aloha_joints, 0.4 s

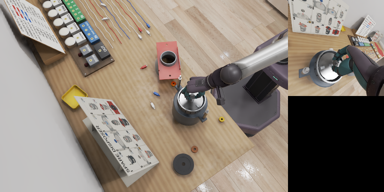R joints -34 31 -43 86 -3 41 42, 636 -26 194, 0 0 -100, 77 -64 0, 18, tips 13 30 124, 23 61 125, 7 65 125, -10 43 56, -22 41 51. Torso joints 595. Base. Camera 1023 260 1207, -18 -37 -91, -85 53 -5
[-0.596, 0.542, -0.755, 1.493, -0.059, 0.715, 0.739, 0.19, 0.013, 0.030, 0.124, 0.023, 0.061, 0.125, 0.007, 0.065, 0.125, -0.010, 0.043, 0.056, -0.022, 0.041, 0.051, 0.595, 0.000, 0.000, 0.000]

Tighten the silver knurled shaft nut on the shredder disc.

[-0.580, 0.531, -0.741, 1.497, -0.051, 0.712, 0.713, 0.23, 0.014, 0.027, 0.124, 0.024, 0.065, 0.125, 0.007, 0.068, 0.126, -0.010, 0.043, 0.056, -0.021, 0.041, 0.052, 0.595, 0.000, 0.000, 0.000]
